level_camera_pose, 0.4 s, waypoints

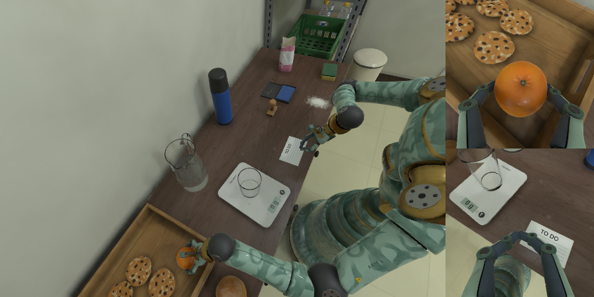R 197 629 400, -64 77 -4, -6 0 100, 0, tips 0 -6 95, 0 2 96. L -189 695 74, -68 73 -7, -9 0 100, 54, tips 0 34 97, 0 -31 97. Camera 757, -10 83 55, 99 12 0
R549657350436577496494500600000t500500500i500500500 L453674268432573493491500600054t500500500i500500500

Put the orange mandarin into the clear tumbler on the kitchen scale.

Rt500503499i500496498 L455654271432573495492500600039t500490500i500514499
